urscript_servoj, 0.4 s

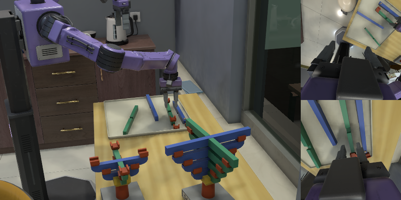R joints 58 61 105 87 -78 -91 -18, 519 -368 83, 0 0 -100, 94 -33 0, 34. L joints 131 7 71 90 102 97 -138, 421 -53 402, 0 0 -100, 0 -100 0, 94. Torso joints 805. Base. Camera -190 -1789 772, 36 85 -39, 91 -41 -4
servoj([1.0176, 1.0576, 1.8265, 1.5160, -1.3566, -1.5826, -0.3103]) # right
rq_move(163) # right
servoj([2.2936, 0.1290, 1.2366, 1.5668, 1.7860, 1.6870, -2.4018]) # left
rq_move(0) # left
set_torso([0.805])
set_base([0.000, 0.000, 0.0000])

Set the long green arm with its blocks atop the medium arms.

servoj([1.0164, 0.9459, 1.8108, 1.4629, -1.3998, -1.5770, -0.2522]) # right
set_base([0.000, 0.000, -0.0001])
